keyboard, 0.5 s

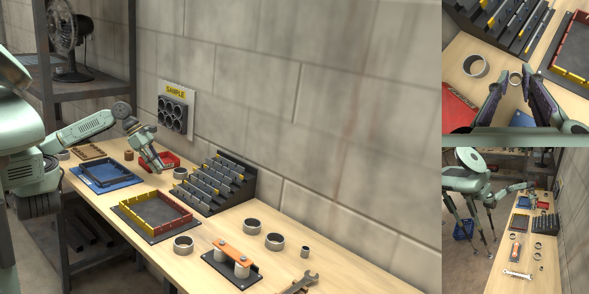R -193 616 1304, 60 78 -21, -33 0 -94, 24. Camera 697, 3 37 93, 100 -7 0

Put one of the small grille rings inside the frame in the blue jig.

> a66 r9 w18 q19 x24
